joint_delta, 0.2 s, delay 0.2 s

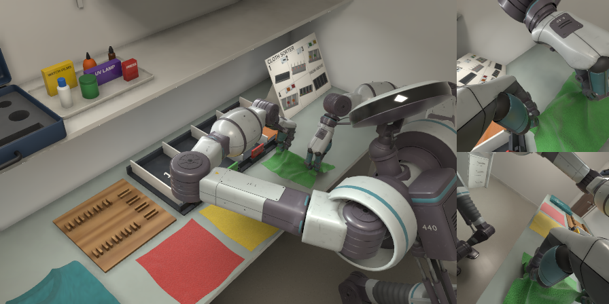R joints 97 77 -66 138 106 -61 -38, 455 -189 56, 0 2 -100, -3 100 2, 0, tips 17 51 152, 29 59 154, 6 64 155. L joints 124 24 -93 108 93 -49 -6, 611 -181 71, 0 -3 -100, -3 100 -3, 0, tips 22 -51 153, 31 -66 155, 6 -62 154. Torso joints 310. Base. Camera -143 965 1131, 53 -57 -63, -72 -69 2

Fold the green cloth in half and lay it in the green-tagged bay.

R511496512505510488516500t507524490i499485493m501490494 L503499503500502497502500t502476490i498517493m500506497 B500500500
